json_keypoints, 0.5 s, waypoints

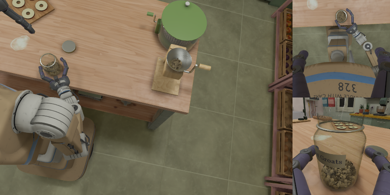R 341 -55 63, 77 64 -7, 64 -77 0, 91, tips 0 -53 146, 0 55 147. L 280 -49 497, 0 0 -100, 0 -100 0, 126, tips 0 75 146, 0 -74 147. Camera -63 -475 1175, 30 -7 -95, 19 -97 13
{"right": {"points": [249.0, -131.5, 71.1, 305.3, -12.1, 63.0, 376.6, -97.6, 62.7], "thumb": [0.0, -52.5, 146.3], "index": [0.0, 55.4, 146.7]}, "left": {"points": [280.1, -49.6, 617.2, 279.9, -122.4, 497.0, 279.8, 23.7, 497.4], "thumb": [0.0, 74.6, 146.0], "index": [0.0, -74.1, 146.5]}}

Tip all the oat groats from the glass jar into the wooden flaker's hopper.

{"right": {"points": [248.9, -131.6, 71.1, 314.2, -23.1, 63.0, 367.4, -86.9, 62.7], "thumb": [0.0, -51.5, 146.1], "index": [0.0, 42.1, 146.7]}}
